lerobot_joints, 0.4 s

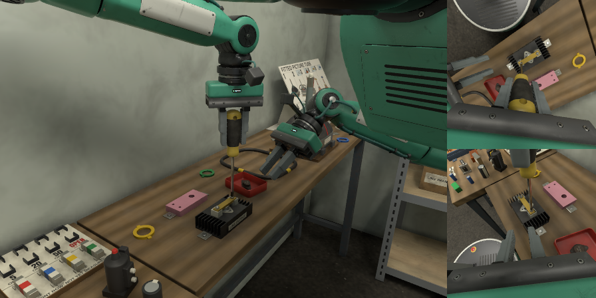R joints 9 21 -39 120 -124 72 -39, 391 30 103, 2 77 -64, 100 -3 -1, 24. L joints 94 36 -109 126 82 -75 -111, 420 114 190, 0 1 -100, 38 93 1, 31. Torso joints 686. Camera -116 492 414, 78 -51 -35, -55 -83 0
{"right_j1.pos": 8.9, "right_j2.pos": 21.4, "right_j3.pos": -38.8, "right_j4.pos": 120.1, "right_j5.pos": -124.0, "right_j6.pos": 72.2, "right_j7.pos": -39.0, "right_grip.pos": 22, "left_j1.pos": 93.6, "left_j2.pos": 35.5, "left_j3.pos": -109.3, "left_j4.pos": 126.3, "left_j5.pos": 81.9, "left_j6.pos": -75.2, "left_j7.pos": -110.9, "left_grip.pos": 28, "t1.pos": 686.0}

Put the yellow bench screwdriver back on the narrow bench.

{"right_j1.pos": 9.2, "right_j2.pos": 21.3, "right_j3.pos": -38.7, "right_j4.pos": 120.5, "right_j5.pos": -124.0, "right_j6.pos": 72.6, "right_j7.pos": -38.5, "right_grip.pos": 22, "left_j1.pos": 94.9, "left_j2.pos": 35.4, "left_j3.pos": -109.9, "left_j4.pos": 126.3, "left_j5.pos": 82.8, "left_j6.pos": -74.6, "left_j7.pos": -111.5, "left_grip.pos": 0, "t1.pos": 681.9}
